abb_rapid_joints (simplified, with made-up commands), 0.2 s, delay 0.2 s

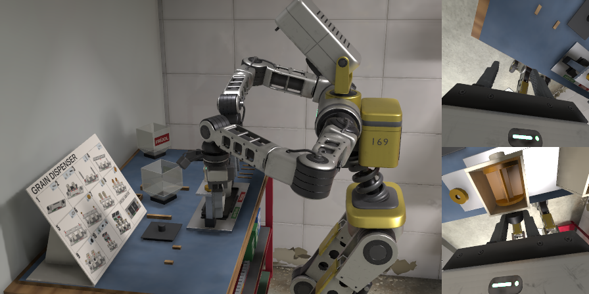R joints 104 4 -98 94 -73 82 -92, 354 65 950, -6 1 -100, 0 -100 -1, 32. L joints 112 84 -100 118 -83 99 -128, 345 369 977, 1 0 -100, 29 -96 0, 66. Torso joints 368. Base. Camera 54 1654 1628, 20 -92 -35, -98 -20 -3
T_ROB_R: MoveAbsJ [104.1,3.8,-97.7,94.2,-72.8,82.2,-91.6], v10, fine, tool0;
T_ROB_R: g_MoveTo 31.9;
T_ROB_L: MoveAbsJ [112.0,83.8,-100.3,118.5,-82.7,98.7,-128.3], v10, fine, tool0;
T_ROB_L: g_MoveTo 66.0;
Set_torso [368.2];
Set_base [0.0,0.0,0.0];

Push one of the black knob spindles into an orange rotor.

T_ROB_R: MoveAbsJ [103.7,3.5,-97.8,91.9,-73.0,82.7,-93.6], v50, fine, tool0;
T_ROB_R: g_MoveTo 0.0;
